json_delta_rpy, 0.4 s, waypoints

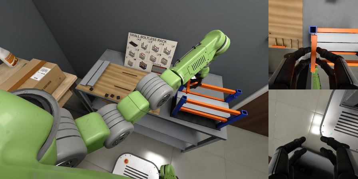R 157 -221 516, -1 -21 -98, -31 93 -19, 40, tips 18 -28 147, 18 28 147, -18 28 147, -18 -28 147. L 580 -128 1110, 0 1 -100, 4 -100 -1, 9, tips 19 13 146, 18 -11 146, -18 -12 146, -18 12 146. Base. Head 20 55. Camera 101 22 1623, 54 20 -82, 34 -94 0

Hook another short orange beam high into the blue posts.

{"right": {"position": {"x": 0.5, "y": 0.3, "z": 0.1}, "rotation": {"roll": 0.0, "pitch": -0.1, "yaw": 0.0}, "grip": 0.32, "thumb": {"thumb_x": 0.0, "thumb_y": -0.3, "thumb_z": 0.6}, "index": {"index_x": 0.0, "index_y": 0.3, "index_z": 0.1}, "middle": {"middle_x": 0.0, "middle_y": 0.3, "middle_z": 0.1}, "ring": {"ring_x": 0.0, "ring_y": -0.3, "ring_z": 0.1}}, "left": {"position": {"x": 0.2, "y": 0.7, "z": -7.7}, "rotation": {"roll": -0.2, "pitch": -0.1, "yaw": 0.1}, "grip": 0.00, "thumb": {"thumb_x": 0.0, "thumb_y": -12.6, "thumb_z": -5.4}, "index": {"index_x": 0.0, "index_y": 17.5, "index_z": -8.8}, "middle": {"middle_x": 0.0, "middle_y": 18.5, "middle_z": -8.7}, "ring": {"ring_x": 0.0, "ring_y": -19.7, "ring_z": -9.1}}, "base": {"forward": 0.1, "left": 0.0, "turn_left": 0.0}}
